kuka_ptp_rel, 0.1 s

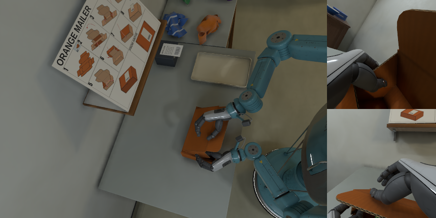R joints 67 28 -81 110 9 -54 112, 529 41 961, 22 66 -71, 97 -8 22, 25, tips 23 32 122, 21 72 126, 4 72 126. L joints 19 5 -49 87 -72 -74 169, 546 107 872, 97 -19 -17, -20 -98 -6, 0, tips 10 -40 123, 20 -52 124, 5 -52 125. Torso joints 303. Base. Camera 437 335 1906, 28 -35 -89, -94 -28 -18

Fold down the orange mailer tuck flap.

R: PTP_REL {A1 -1.26, A2 -0.02, A3 0.09, A4 0.00, A5 -3.83, A6 0.37, A7 0.39}
R: GRIP(48.4)
R: SET_thumb({thumb_x -1.5, thumb_y -2.3, thumb_z 0.1})
